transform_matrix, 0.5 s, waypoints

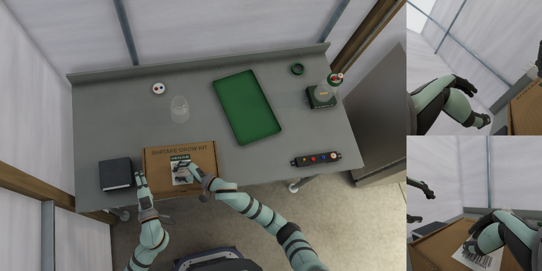R 516 77 123, 12 81 -57, 96 4 27, 16, tips 13 25 105, 18 54 105, 3 54 105. L 503 198 187, 79 10 -61, -60 -7 -79, 49, tips 13 -8 104, 18 -70 106, 3 -70 105. Base. Camera 236 82 1283, 33 -11 -94, -22 -98 4
right matrix: -0.243 0.962 0.122 0.516 0.579 0.044 0.814 0.077 0.778 0.269 -0.568 0.123; gripper: 0.016; thumb: 0.013 0.025 0.105; index: 0.018 0.054 0.105; middle: 0.003 0.054 0.105
left matrix: 0.124 -0.604 0.787 0.503 -0.992 -0.068 0.105 0.198 -0.010 -0.794 -0.608 0.187; gripper: 0.049; thumb: 0.013 -0.008 0.104; index: 0.018 -0.070 0.106; middle: 0.003 -0.070 0.105
base: 0.000 0.000 0.000

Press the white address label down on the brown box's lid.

right matrix: -0.242 0.963 0.120 0.513 0.579 0.044 0.814 0.056 0.778 0.267 -0.568 0.115; gripper: 0.017; middle: 0.004 0.053 0.105
left matrix: 0.124 -0.604 0.787 0.502 -0.992 -0.068 0.105 0.197 -0.010 -0.794 -0.607 0.188; thumb: 0.012 -0.008 0.104; index: 0.018 -0.071 0.106
